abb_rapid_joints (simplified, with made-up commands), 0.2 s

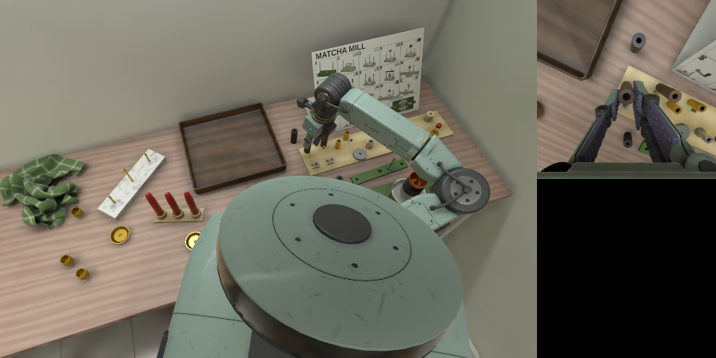R joints 65 106 -75 119 -69 85 6, 649 21 102, 11 13 -98, 79 -62 1, 19. Torso joints 612. Base. Camera 10 53 941, 50 8 -86, 14 -99 -1
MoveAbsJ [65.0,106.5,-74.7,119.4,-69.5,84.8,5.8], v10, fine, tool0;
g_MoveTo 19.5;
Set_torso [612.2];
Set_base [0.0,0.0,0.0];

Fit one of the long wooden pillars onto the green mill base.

MoveAbsJ [71.2,107.0,-69.3,119.8,-65.3,88.7,1.9], v300, fine, tool0;
g_MoveTo 13.8;
